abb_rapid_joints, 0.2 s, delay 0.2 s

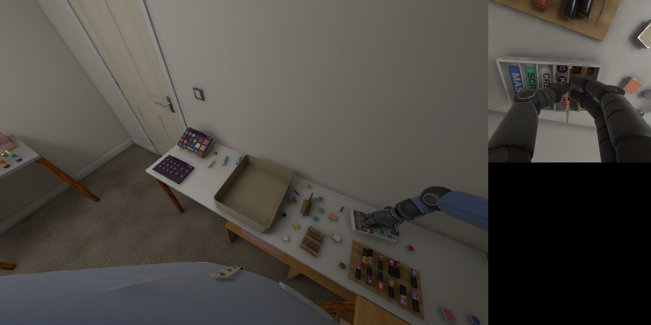R joints 76 65 -114 96 -49 -10 26, 651 -527 71, 8 5 -100, -5 100 5, 0, tips 0 -11 176, 15 10 178, -15 10 178. Torso joints 936. Base. Camera 129 15 968, 61 22 -76, 33 -95 -1
MoveAbsJ [76.0,64.9,-113.6,96.3,-48.8,-9.6,25.9], vmax, fine, tool0;
g_MoveTo 0.0;
Set_thumb [0.0,-11.4,176.1];
Set_index [15.2,10.2,177.7];
Set_middle [-15.2,10.1,177.8];
Set_torso [935.5];
Set_base [0.0,0.0,0.0];

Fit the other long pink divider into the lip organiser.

MoveAbsJ [76.2,62.5,-113.6,93.3,-52.3,-6.5,26.5], vmax, fine, tool0;
Set_thumb [0.0,-0.7,171.2];
Set_index [15.2,2.0,174.3];
Set_middle [-15.2,1.8,174.4];
Set_base [-0.1,0.0,0.0];
